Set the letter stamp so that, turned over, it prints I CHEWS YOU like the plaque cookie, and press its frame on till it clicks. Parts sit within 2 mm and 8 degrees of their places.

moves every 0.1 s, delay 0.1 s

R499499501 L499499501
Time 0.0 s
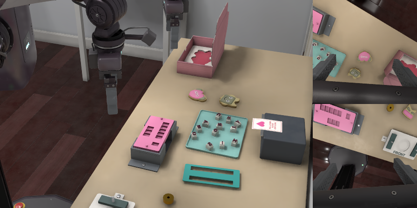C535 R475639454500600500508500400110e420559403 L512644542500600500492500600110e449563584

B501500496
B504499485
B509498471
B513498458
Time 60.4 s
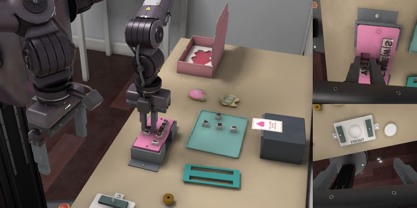C535 R456639406500600500457500410110e382559390 L495687485500600500595500468017e513588550

hold
hold
hold
hold
hold
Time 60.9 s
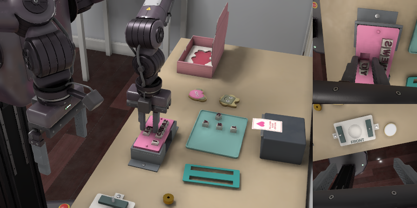C535 R456639406500600500457500410110e382559390 L496687485500600500595501469027e513588550

L499493501
L499481501
L504470504499502500500
L513465508499504500500e490478518
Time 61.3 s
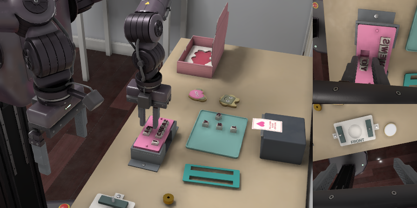C535 R456639406500600500457500410110e382559390 L496681485500600500595500468027e513586551

L525473514500515500500e489479519
L537490519500531500500
L544502522500542500500
L545504523500547499500
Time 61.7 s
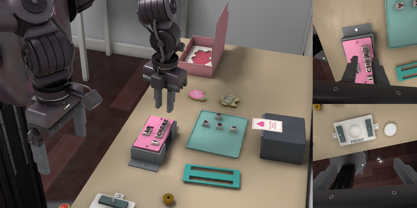C535 R456639406500600500457500410110e382559390 L509673491499600500579500439027e509579561

L543504522500548499500e496497511
L542504522500548499500e496495506
L542504522500549499500e497497503
L543507522500549499500e499499499
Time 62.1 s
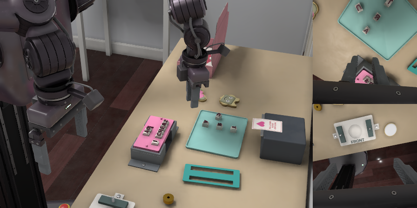C535 R456639407500600500457500410110e382559390 L529675501500600500518500402027e507578567

L542513521500549499500e503504496
L538523519500548499500e509518497
L529531515500541500500e513531499
L516531509500524500500e511530499
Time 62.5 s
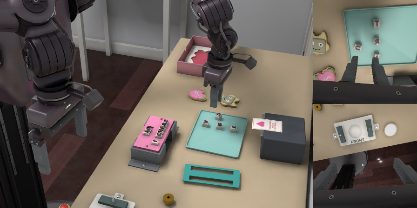C535 R456639406500600500457500410110e382559390 L546683510500600500448500414027e508581567

L505524504500510499500e507521499
L500512501
L498502500
hold
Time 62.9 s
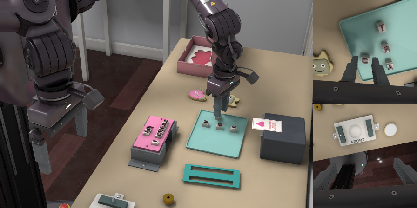C535 R456639407500600500457500410110e382559390 L549692512500600500436500423027e511591568

hold
L499503500
L499506500500499500500e503510499
L499507501e503511500
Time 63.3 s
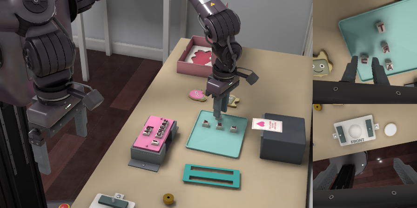C535 R456639407500600500457500410110e382559390 L549693512500600500436500423027e511591568

L499507502e502509500
L499505501
L499503500
hold
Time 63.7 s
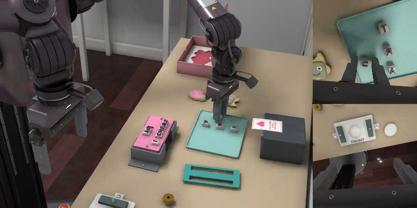C535 R456639407500600500457500410110e382559390 L549696512500600500437500423027e512595568

hold
L499500500500500500473
hold
L498499501
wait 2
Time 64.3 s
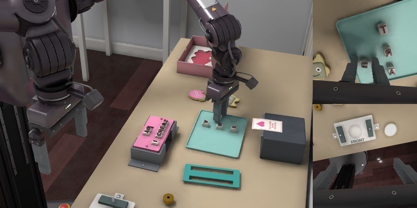C535 R456639407500600500457500410110e382559390 L549696512500600500437500423024e512595568

hold
hold
hold
L499489500
L498477500500498500500
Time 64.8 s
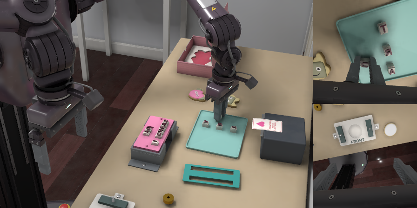C535 R456639407500600500457500410110e382559390 L549696512500600500437500423017e512595568

L491466497500488500500
L482462493500476500500
L472469488500465500500
L464480485500458500500e498491498
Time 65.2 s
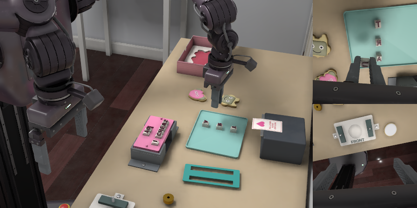C535 R456639407500600500457500410110e382559390 L544681509500600500459500409017e510591571

L460490484500456500500e499490494
L458495482500455501500e500490491
L457498482500455501500e501492488
L458499482500455500500e502493487
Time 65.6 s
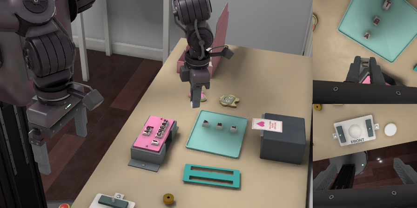C535 R456639407500600500457500410110e382559390 L526677501500600500525500403017e509587570

L458500482500455500500e503493483
L458500482499455501500e503494481
L458500483499457501500
L459502484500462500500e504498477
